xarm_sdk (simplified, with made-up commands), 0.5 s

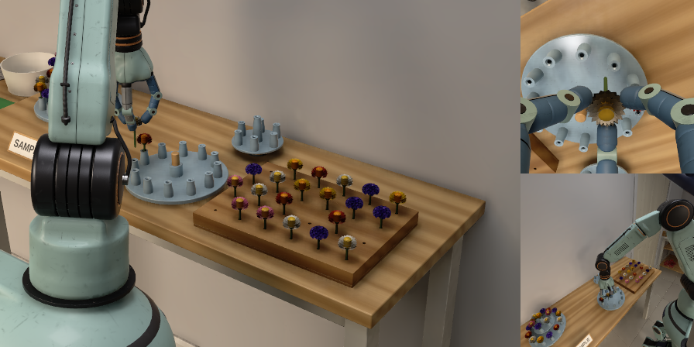R 350 265 986, 0 -1 -100, 83 56 -1, 27, tips 0 -22 146, 18 10 147, -19 11 146. Base. Camera -748 -852 1713, 70 52 -48, 59 -81 -1
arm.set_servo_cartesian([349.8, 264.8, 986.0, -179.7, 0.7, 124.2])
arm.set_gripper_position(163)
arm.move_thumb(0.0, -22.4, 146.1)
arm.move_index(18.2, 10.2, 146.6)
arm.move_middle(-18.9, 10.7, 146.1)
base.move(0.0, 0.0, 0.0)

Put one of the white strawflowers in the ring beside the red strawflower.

arm.set_servo_cartesian([351.4, 275.0, 973.6, -179.9, 0.3, 123.9])
arm.set_gripper_position(76)
arm.move_thumb(0.0, -19.1, 144.8)
arm.move_index(13.2, 7.5, 144.4)
arm.move_middle(-14.1, 8.7, 144.1)
base.move(0.1, 0.0, 0.0)
